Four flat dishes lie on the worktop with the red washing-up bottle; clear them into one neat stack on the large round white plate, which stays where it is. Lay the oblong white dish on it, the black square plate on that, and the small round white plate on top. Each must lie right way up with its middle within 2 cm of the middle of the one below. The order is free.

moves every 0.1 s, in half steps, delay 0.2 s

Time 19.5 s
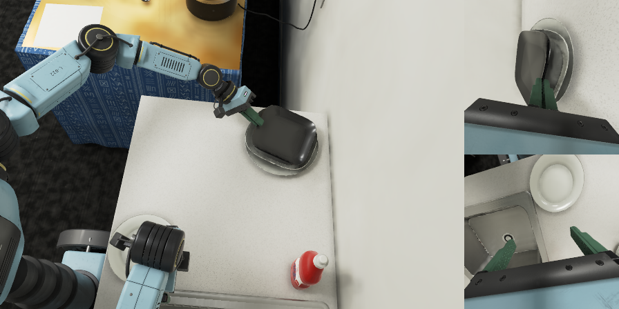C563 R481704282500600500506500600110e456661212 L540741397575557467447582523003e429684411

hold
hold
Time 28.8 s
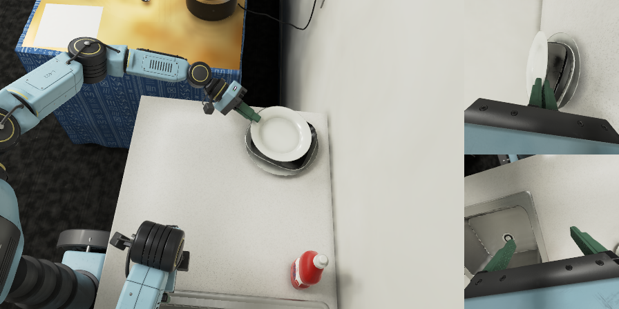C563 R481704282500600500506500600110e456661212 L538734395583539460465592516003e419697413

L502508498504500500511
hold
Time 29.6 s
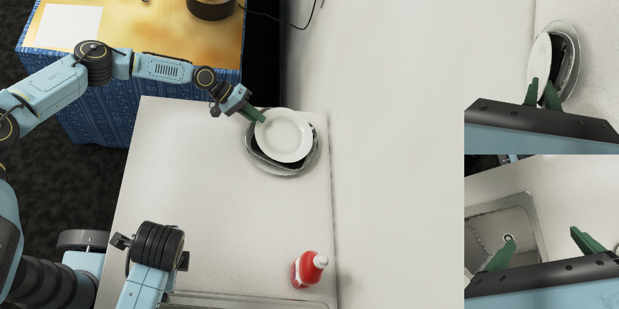C563 R481704282500600500506500600110e456661212 L540738397582544463460590518014e422698411

hold
L500500498504500506500
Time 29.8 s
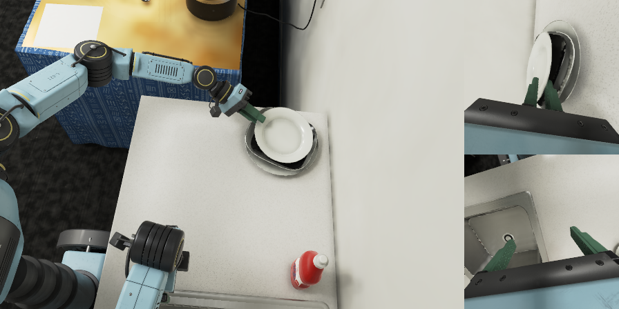C563 R481704282500600500506500600110e456661212 L541738397582544463460590518015e423698411

L498500498506500512500
L494500502506500514500
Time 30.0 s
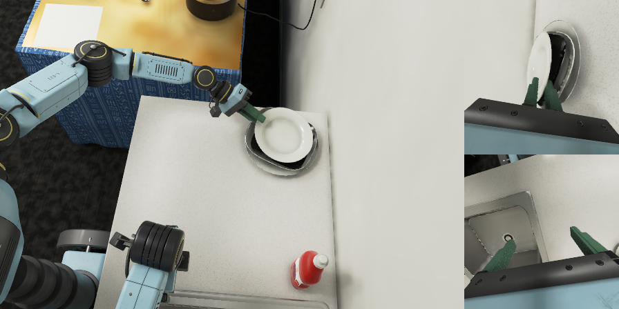C563 R481704282500600500506500600110e456661212 L541738397582544463460590518015e423698411

L488502506506500514500
L482500510504500510500
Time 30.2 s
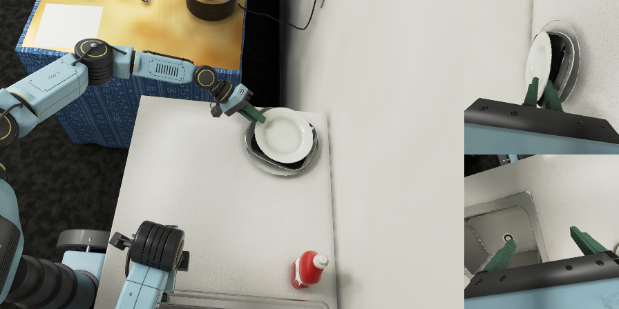C563 R481704282500600500506500600110e456661212 L540738396580548464456588520014e423696412

L476496512502500504500
L470480514
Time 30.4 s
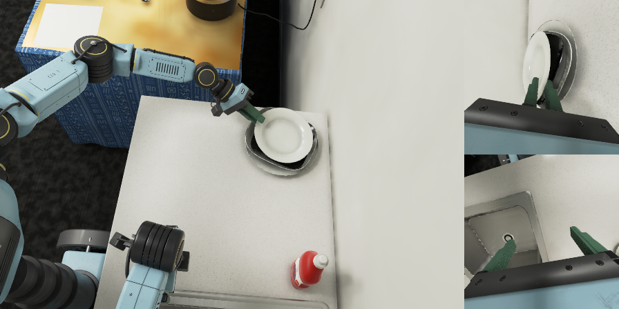C563 R481704282500600500506500600110e456661212 L539739397577553465452585522014e424693412

L462460515500500500518
L454440521
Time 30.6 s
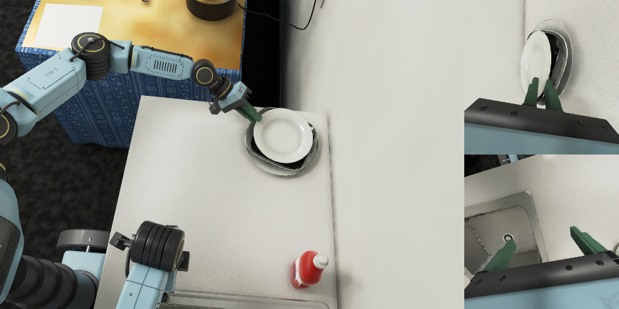C563 R481704282500600500506500600110e456661212 L538738398577555466450584522014e421692414

L448430523500502500540
L444422525502502500533
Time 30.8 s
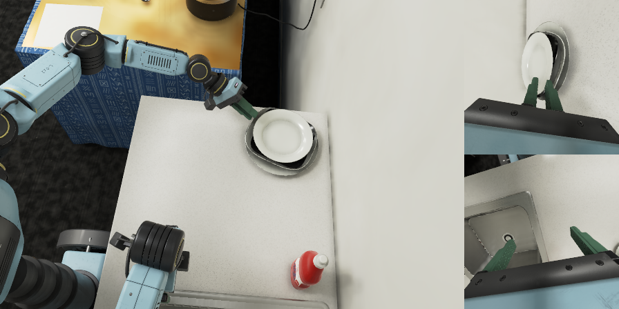C563 R481704282500600500506500600110e456661212 L533734400577555466450584522022e417689416

L442424525500500500534
L452440521500500500500
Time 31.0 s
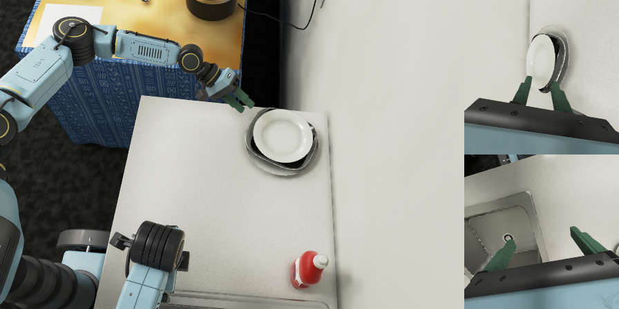C563 R481704282500600500506500600110e456661212 L527727403577555466450584522046e411684419

L468458516
L486480506
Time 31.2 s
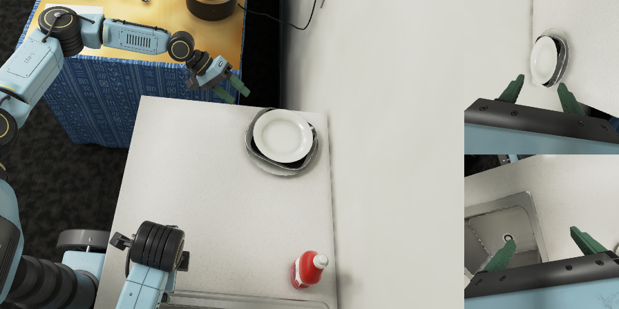C563 R481704282500600500506500600110e456661212 L521718405577555466450584522075e404679422

L496494502
hold
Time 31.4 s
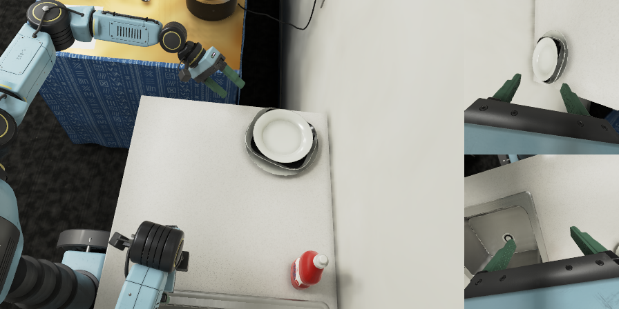C563 R481704282500600500506500600110e456661212 L517713407577555466450584523080e400676423

hold
hold
